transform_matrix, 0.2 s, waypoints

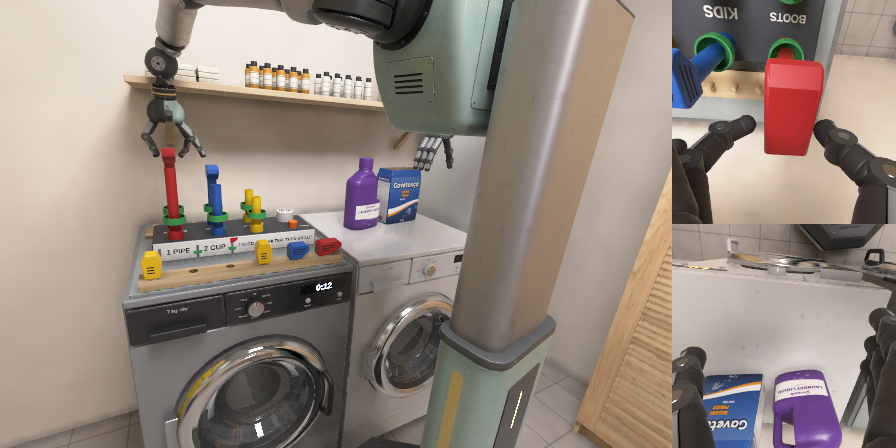R 325 -351 302, 0 0 -100, 0 100 0, 126, tips 0 -75 145, 23 74 147, 0 74 147, -23 74 147. L 728 369 300, 16 -2 -99, 17 98 1, 47, tips 0 34 145, 23 -89 139, 0 -31 146, -23 -88 140. Base. Camera -321 548 409, 75 -58 -30, -59 -80 6
right matrix: -1.000 0.001 -0.002 0.325 0.001 1.000 -0.005 -0.351 0.002 -0.005 -1.000 0.302; gripper: 0.126; thumb: 0.000 -0.075 0.145; index: 0.023 0.074 0.147; middle: 0.000 0.074 0.147; ring: -0.023 0.074 0.147
left matrix: -0.972 0.174 0.158 0.728 0.173 0.985 -0.020 0.369 -0.159 0.008 -0.987 0.300; gripper: 0.047; thumb: 0.000 0.034 0.145; index: 0.023 -0.089 0.139; middle: 0.000 -0.031 0.146; ring: -0.023 -0.088 0.140
base: 0.000 0.000 0.000

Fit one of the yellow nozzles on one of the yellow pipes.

right matrix: -1.000 0.001 -0.003 0.325 0.001 1.000 -0.003 -0.351 0.003 -0.003 -1.000 0.302
left matrix: -0.972 0.174 0.158 0.727 0.173 0.985 -0.020 0.369 -0.159 0.008 -0.987 0.314; thumb: 0.000 0.033 0.145; index: 0.023 -0.101 0.130; ring: -0.023 -0.099 0.132
